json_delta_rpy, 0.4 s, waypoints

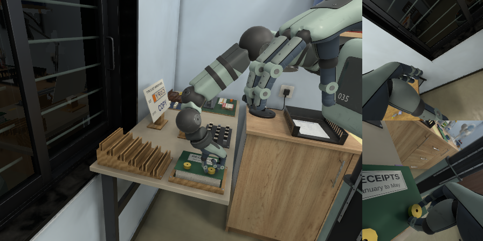R 437 -107 887, 0 1 -100, -100 -4 0, 12, tips 13 22 104, 12 56 106, 6 37 62, -9 34 55. L 492 244 1244, 0 0 -100, -100 0 0, 81, tips 13 10 103, 18 -89 104, 3 -89 105, -11 -90 102. Base. Camera 661 472 1315, -17 -90 -40, -98 15 8

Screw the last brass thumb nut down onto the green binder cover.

{"right": {"position": {"x": 0.2, "y": -1.6, "z": 0.1}, "rotation": {"roll": -0.1, "pitch": 0.1, "yaw": -0.8}, "grip": 0.00, "thumb": {"thumb_x": 0.9, "thumb_y": 9.5, "thumb_z": -2.0}, "index": {"index_x": 2.1, "index_y": -11.2, "index_z": -3.1}, "middle": {"middle_x": 0.0, "middle_y": 0.0, "middle_z": -3.0}, "ring": {"ring_x": 0.0, "ring_y": 0.0, "ring_z": -3.0}}, "left": {"position": {"x": 0.4, "y": -1.6, "z": 0.1}, "rotation": {"roll": 0.1, "pitch": 0.0, "yaw": 0.0}}, "base": {"forward": -0.1, "left": 0.0, "turn_left": 0.0}}
